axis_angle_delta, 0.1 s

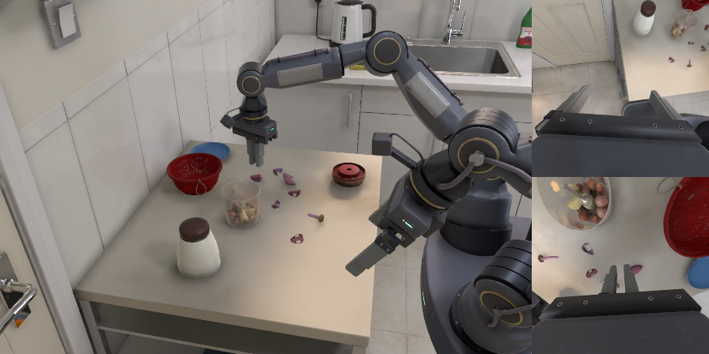R 610 -202 979, 0 0 -100, 90 -43 0, 12. L 310 283 1151, 53 -12 -84, -21 -98 0, 110. Base. Camera 315 846 1610, 21 -82 -53, -97 -23 -3

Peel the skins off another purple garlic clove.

right position: 0.9 -4.2 -1.5; rotation: 0.01 -0.02 1.00 11.2
left position: 0.0 0.0 0.0; rotation: 0.07 -0.96 0.26 0.1
base: 0.0 0.0 0.0
